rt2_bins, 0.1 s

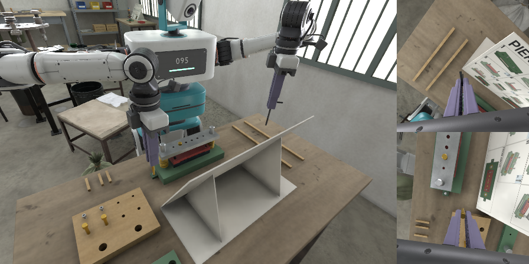R 413 -201 149, 1 -1 -100, 98 17 0, 11. L 411 212 238, 1 0 -100, 83 -56 1, 4. Base. Camera 836 -284 539, -72 38 -58, 44 90 4

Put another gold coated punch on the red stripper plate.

0 119 147 134 128 128 128 255 128 128 128 128 128 128 255 128 128 128
